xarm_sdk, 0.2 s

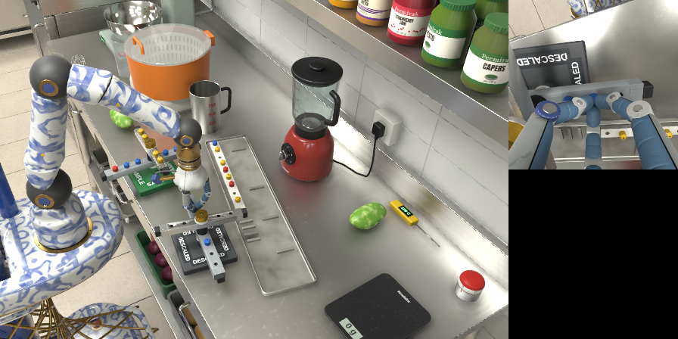R 393 -155 97, 1 0 -100, 71 70 0, 4, tips 0 -8 146, 9 5 146, -9 6 146. Base. Camera 27 -1113 1107, 38 65 -65, 87 -49 2
arm.set_servo_cartesian([393.4, -155.3, 97.2, 179.9, 0.5, 134.6])
arm.set_gripper_position(24)
arm.move_thumb(0.0, -8.2, 145.6)
arm.move_index(9.5, 5.4, 145.7)
arm.move_middle(-9.3, 5.6, 146.0)
base.move(0.0, 0.0, 0.0)

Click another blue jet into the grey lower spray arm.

arm.set_servo_cartesian([394.5, -154.9, 96.6, 179.9, 0.4, 134.6])
arm.set_gripper_position(0)
arm.move_thumb(0.0, -3.2, 143.7)
arm.move_index(3.6, 1.7, 142.7)
arm.move_middle(-2.3, 1.5, 143.0)
